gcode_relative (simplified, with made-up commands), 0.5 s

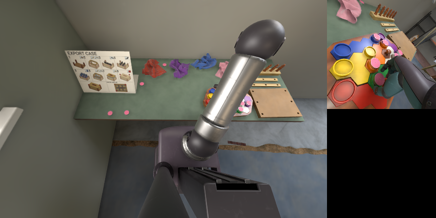R 372 -290 60, 0 1 -100, 41 -91 -1, 30, tips 15 16 125, 15 78 126, 7 44 74, -10 40 66, -21 39 59. Base. Camera 2 153 797, 41 0 -91, 0 -100 0

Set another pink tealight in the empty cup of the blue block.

G91 G1 X13.4 Y38.9 Z48.8 A0.0 B0.1 C5.7 S30.1
